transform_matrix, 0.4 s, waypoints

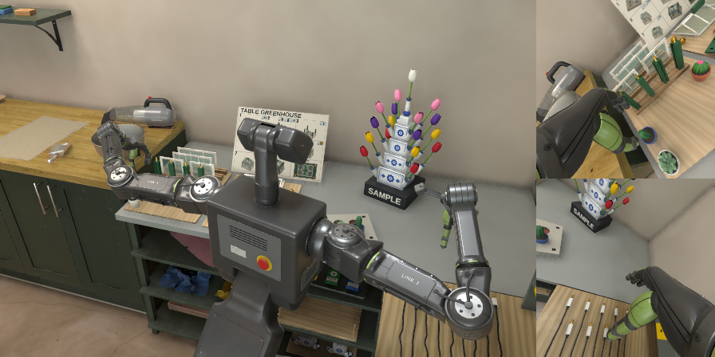R 331 -417 256, 0 0 -100, 100 0 0, 96, tips 15 -12 123, 21 106 124, 4 106 125, -13 107 122, -28 104 102. L 244 765 159, 1 -1 -100, -100 -6 -1, 57, tips 14 -10 124, 24 -82 126, 6 -83 126, -10 -40 66, -21 -39 59. Base. Camera -782 -531 1065, 71 47 -53, 54 -84 -1
right matrix: 0.000 1.000 0.000 0.331 1.000 0.000 -0.001 -0.417 -0.001 0.000 -1.000 0.256; gripper: 0.096; thumb: 0.015 -0.012 0.123; index: 0.021 0.106 0.124; middle: 0.004 0.106 0.125; ring: -0.013 0.107 0.122; little: -0.028 0.104 0.102
left matrix: 0.064 -0.998 0.008 0.244 -0.998 -0.064 -0.008 0.765 0.008 -0.007 -1.000 0.159; gripper: 0.057; thumb: 0.014 -0.010 0.124; index: 0.024 -0.082 0.126; middle: 0.006 -0.083 0.126; ring: -0.010 -0.040 0.066; little: -0.021 -0.039 0.059
base: 0.000 0.000 0.000

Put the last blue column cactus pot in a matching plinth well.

right matrix: 0.000 1.000 0.000 0.331 1.000 0.000 -0.002 -0.417 -0.002 0.000 -1.000 0.256
left matrix: 0.055 -0.998 0.013 0.233 -0.998 -0.055 -0.001 0.774 0.002 -0.013 -1.000 0.127; thumb: 0.015 -0.010 0.124; little: -0.021 -0.039 0.060
